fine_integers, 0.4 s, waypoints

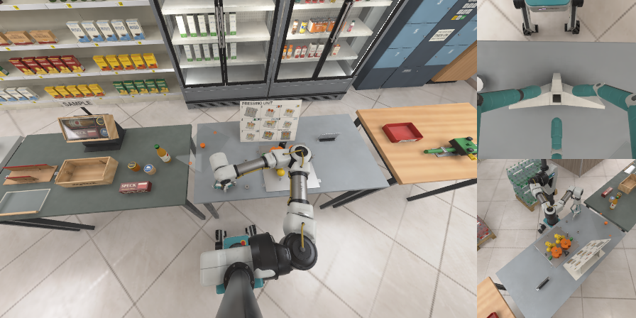R 416 34 76, 0 0 -100, 52 85 0, 48, tips 0 -30 199, 27 15 199, -26 16 199. Base. Camera 68 -13 1014, 48 -6 -87, -12 -99 0
41617,3396,7581,-8534,-30232,17,4828,0,-3031,19911,2662,1545,19907,-2629,1550,19922,0,0,0

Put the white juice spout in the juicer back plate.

41748,3485,4729,-8541,-30231,7,3782,0,-2436,19909,2191,1251,19904,-2065,1262,19920,-3,-1,-1
